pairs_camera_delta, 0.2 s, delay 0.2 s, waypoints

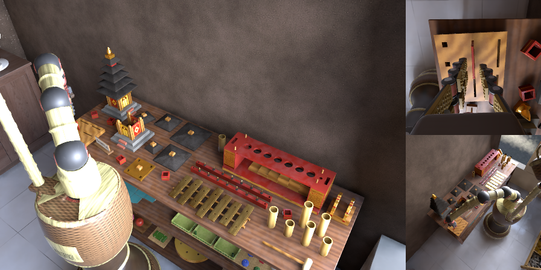R -801 -131 2075, 2 74 67, 54 -57 62, 22. Base. Camera 1422, -2 -74 -67

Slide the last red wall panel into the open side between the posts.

position x=+1 y=+22 z=+19 rotation rx=+0.0 ry=-0.1 rz=+0.1 | base forward=+1 left=-1 turn_left=+0.0
